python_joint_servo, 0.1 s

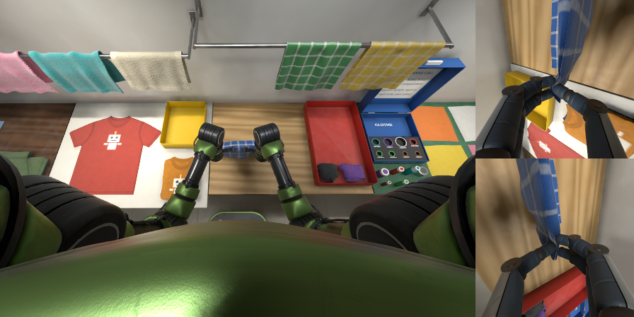R joints -20 -5 106 4 -110 21, 458 -101 197, 50 0 -87, 87 0 50, 0, tips 0 -7 142, 12 9 145, -12 10 145. L joints -21 -5 105 4 -109 22, 459 93 194, 50 0 -87, -87 0 -50, 0, tips 0 6 142, 12 -7 144, -12 -8 144. Torso joints 816. Base. Head 0 69. Camera 89 0 1015, 36 0 -93, 0 -100 0
right.servo_j([-0.353, -0.093, 1.845, 0.065, -1.912, 0.370])
right.gripper.move(0.000)
right.move_thumb(0.000, -0.007, 0.142)
right.move_index(0.012, 0.009, 0.145)
right.move_middle(-0.012, 0.010, 0.145)
left.servo_j([-0.373, -0.079, 1.826, 0.068, -1.909, 0.389])
left.gripper.move(0.000)
left.move_thumb(0.000, 0.006, 0.142)
left.move_index(0.012, -0.007, 0.144)
left.move_middle(-0.012, -0.008, 0.144)
torso.move(0.816)
base.move(0.000, 0.000, 0.000)
head.move(0.001, 1.199)

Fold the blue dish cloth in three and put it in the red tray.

right.servo_j([-0.364, -0.108, 1.935, 0.029, -1.889, 0.381])
right.move_thumb(0.000, 0.005, 0.136)
right.move_index(0.012, 0.000, 0.140)
right.move_middle(-0.012, 0.000, 0.140)
left.servo_j([-0.383, -0.096, 1.917, 0.029, -1.888, 0.390])
left.move_thumb(0.000, -0.003, 0.137)
left.move_index(0.012, 0.001, 0.141)
left.move_middle(-0.012, 0.002, 0.140)
head.move(0.002, 1.197)
